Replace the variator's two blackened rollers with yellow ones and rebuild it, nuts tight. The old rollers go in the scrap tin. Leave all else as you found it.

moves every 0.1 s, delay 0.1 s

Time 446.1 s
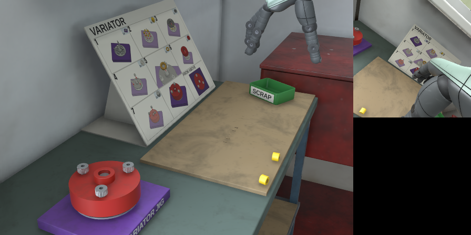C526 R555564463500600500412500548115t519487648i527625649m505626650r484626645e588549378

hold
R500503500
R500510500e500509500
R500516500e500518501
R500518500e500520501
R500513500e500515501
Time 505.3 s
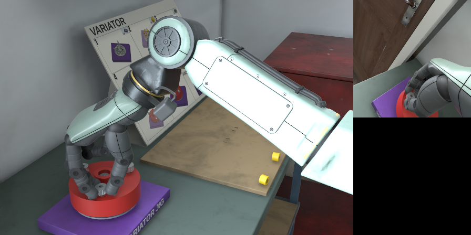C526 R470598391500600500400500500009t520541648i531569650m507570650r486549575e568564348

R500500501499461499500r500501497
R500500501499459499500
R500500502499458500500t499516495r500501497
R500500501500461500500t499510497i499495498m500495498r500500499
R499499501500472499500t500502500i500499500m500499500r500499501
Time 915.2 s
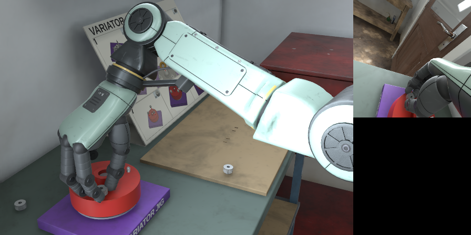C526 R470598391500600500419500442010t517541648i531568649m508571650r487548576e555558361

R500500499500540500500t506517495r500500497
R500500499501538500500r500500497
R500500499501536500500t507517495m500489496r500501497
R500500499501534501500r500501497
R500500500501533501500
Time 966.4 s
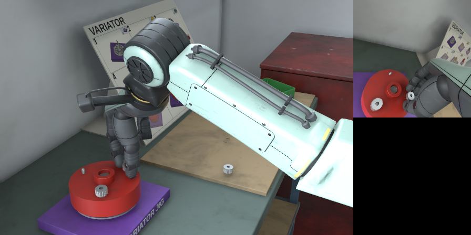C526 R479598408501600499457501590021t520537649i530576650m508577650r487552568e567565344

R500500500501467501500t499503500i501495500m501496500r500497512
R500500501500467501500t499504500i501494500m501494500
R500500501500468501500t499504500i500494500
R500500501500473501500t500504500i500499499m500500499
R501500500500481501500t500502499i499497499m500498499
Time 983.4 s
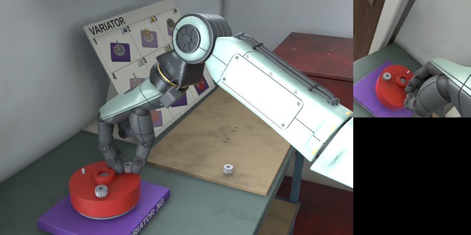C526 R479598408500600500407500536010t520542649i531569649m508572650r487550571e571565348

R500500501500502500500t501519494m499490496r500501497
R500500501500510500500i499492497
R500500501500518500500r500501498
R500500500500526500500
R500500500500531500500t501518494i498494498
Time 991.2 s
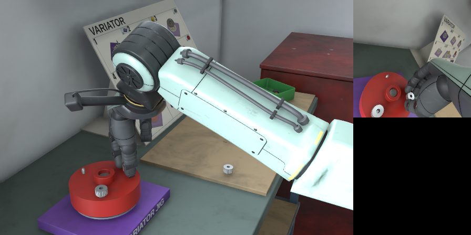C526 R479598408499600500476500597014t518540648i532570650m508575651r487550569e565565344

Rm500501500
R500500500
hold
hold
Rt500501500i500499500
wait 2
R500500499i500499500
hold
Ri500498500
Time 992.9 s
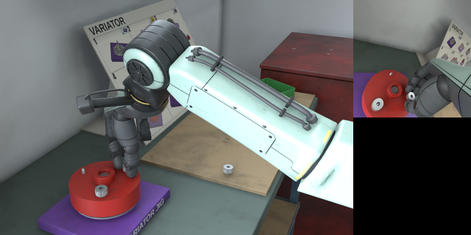C526 R479598408501600500458500591016t518539648i531571649m508576650r487550569e568565344

R501500501499468500500
R501500501499468500500
R500500501500469501500t502499501i499503501m500498500r500498510
R500500501500475501500t502503501m500494500
R501500501500484500500
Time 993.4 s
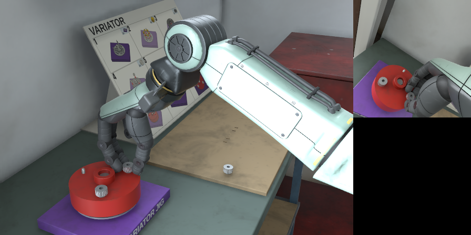C526 R479598408500600500414500551016t518539648i531572649m508576650r487550571e572566346

R500500500499499500500t500505500i500502501m500494500
R500501500499513500500t500503499i500499500m500497499
R500501499500523500500t500511496i499496499m499495497r500500498
R500501499500529500500t502518494i499492498m499492496r500500496
R499500499500531500500t502519493i499492497m499491495
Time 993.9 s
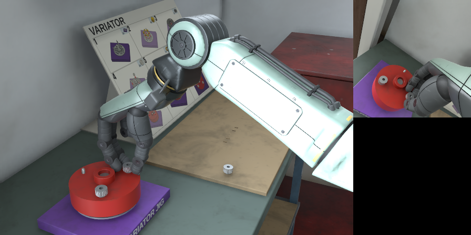C526 R479598408500600500417500555013t519541649i530574650m508572650r487548579e572566346

R499500499501532500500t504518494m499490496r500500496
R498500499501533500500i499493498r500500497
R498500500500534500500m500490496r500500497
R499500500500535500500t508517495r500501497
R499500500500537499500
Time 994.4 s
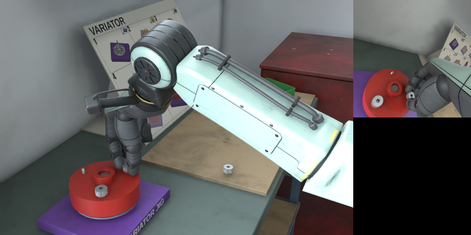C526 R479598408500600500464500593009t515543648i531570649m508573650r487549573e568565344

R498500500500539499500t510517495r500501497
R498500500500540500500
R498499500500532500500t512517494i498493497r500501497
R498499500500521499500
R499499500500511499500t513517495m499490496r500501498
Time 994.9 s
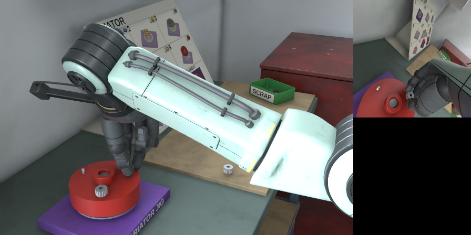C526 R479598408499600500530500595008t514544647i531571649m508572650r487550569e552560347

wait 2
Rt508513495i498494498m500491496r500501500
Rt503505499i499497500m500497499
Rt499500500i500499500m500501500r500499500
Rt500499500i500500499r500499500
R499500500i500501499m500502500
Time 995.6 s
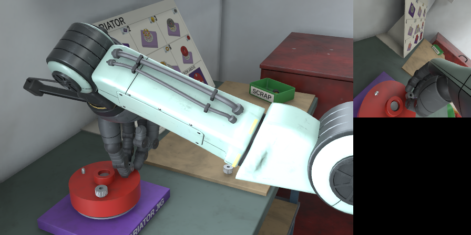C526 R479598408500600500539500592012t516542648i532573650m508573650r487551567e549559348

Rt501499500
Rt501498500i500503500m500503500
Rt501496500i500504501m500504500
Ri500503500m500504499
Rt501496500i500501500m500502500r500499503
R500499500i499500500m500499500r500499506
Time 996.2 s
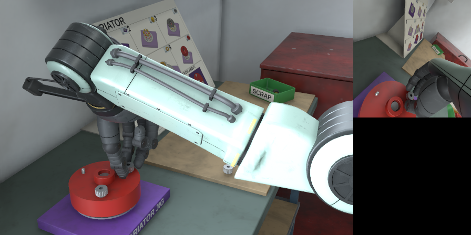C526 R478598408500600500539500592020t517538648i532577649m508578650r487551567e549558348

R500494500t502498500m500499500r500499506
R500488500r500499507
R500483500r500499506
R502479500500499500500r500499505
R509484504500493500500r500500503
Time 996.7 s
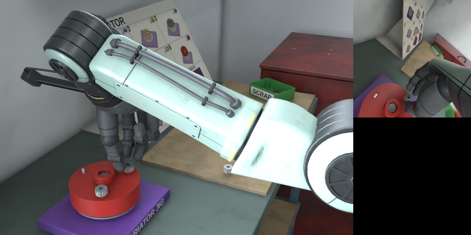C526 R478593408500600500539500592023t519535648i531577649m508577650r487549576e548558348

R519491509500487500500
R526496512500484500500
R528498513500483500500t500497500i500502500m500503500
R528500513500483500500
R528500514500483500500m500502500
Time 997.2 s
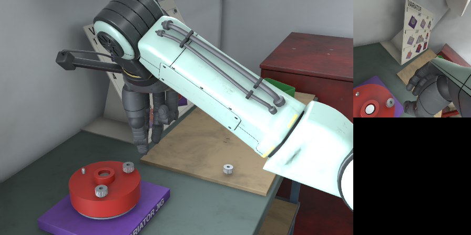C526 R489588413500600500516500599023t519535648i531577649m508578650r487549579e560563347

R529500514500483500500
R529500514501483500500
R529500514501483500500
R529500514500483500500
R528501514500484500500
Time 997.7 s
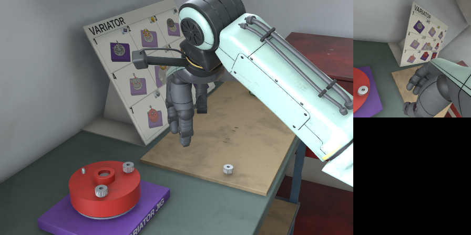C526 R505588420500600500483500599028t519533648i531579649m508580650r487549579e576567343

R528501513500484500500
R526503512500483500500
R524506511501483500500
R521509510501484500500
R517513508500484500500
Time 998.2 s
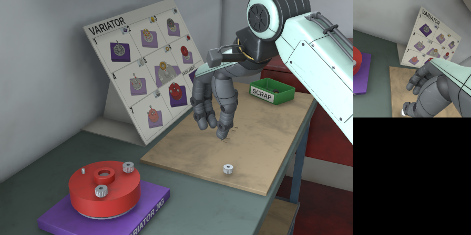C526 R519589427500600500452500588028t519533648i531579649m508580650r487549579e584568340

R513517507500483500500
R510520506501483500500
R507524503500483500500
R504526501500484500500
R502523501500487500500
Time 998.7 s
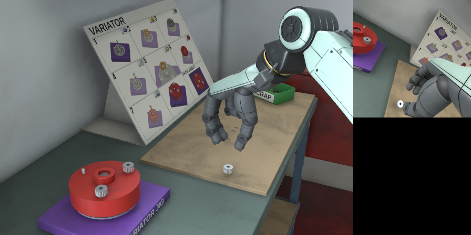C526 R526599431500600500426500567028t519532648i531579649m508580650r487549579e586568340

R501518500500490500500
R500510500
R500503500
R500500500500500500500
hold
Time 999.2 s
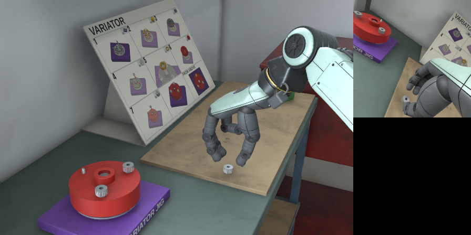C526 R527608431500600500417500555028t519532648i531579649m508580650r487549579e586568340

R500500500
R500503500
R500507500
R500509499
R500510499
R500510500
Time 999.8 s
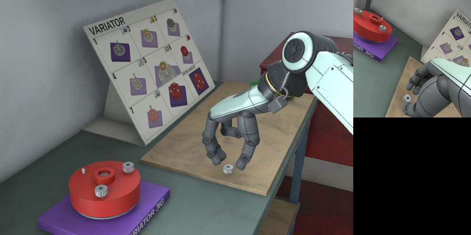C526 R527610431500600500417500555028t519532648i531579649m508580650r487549579e586568340

R500508500
R500504500
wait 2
R500500500m500499500
Rt500504500i500497500m500496500
Rm500496500
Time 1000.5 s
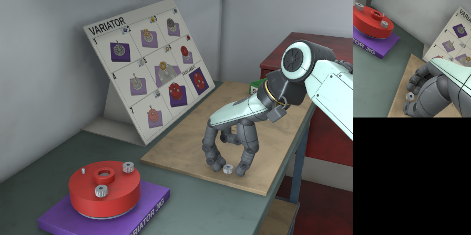C526 R527613431500600500417500555028t519533648i531579649m508580650r487549579e587568339

Ri500497500m500496500
Rt500503500i500497500m500495500
Rt500503500i500497500
Ri500497500m500495500
Rt500503500i500496500m500495500
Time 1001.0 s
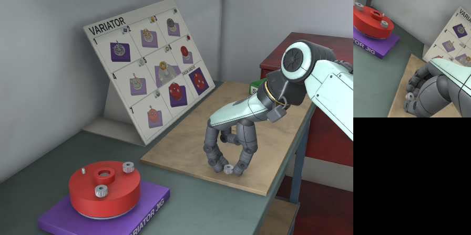C526 R527613431500600500417500555017t519538648i531574650m508573650r487549579e587568339

Rt500498500m501500500
Ri500496500
Ri500496500m500501499
Ri500496500
Rt500502500i499500500m499499500
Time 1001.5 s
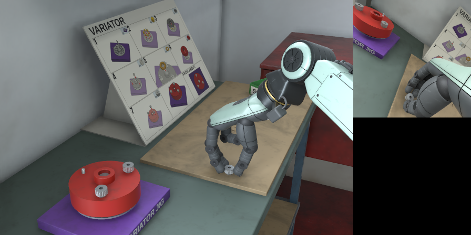C526 R527613431500600500417500555015t519536648i531570650m509572650r487549579e587568339

Rt501507499i499499499m500496499r500500498
Rt501509498i499498499r500500496
Ri500496498m500496498
Rt501509497i499495498m499495498r500500496
Rt501510497i499494498m499494497r500500497
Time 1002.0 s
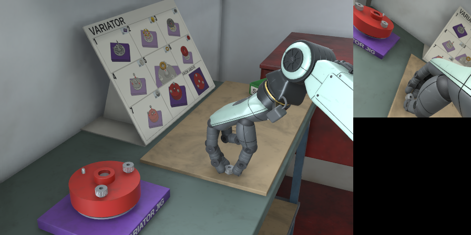C526 R527614431500600500417500555012t520539648i530569650m508571649r487549576e587568339

Rt501511497r500500497
R500499500t500512497m500494498r500501497
R500493500i499494498r500501497
R500485500500499500500m500494498r500501497
R500473500500493500500t501513497i499493498m500493497r500501497
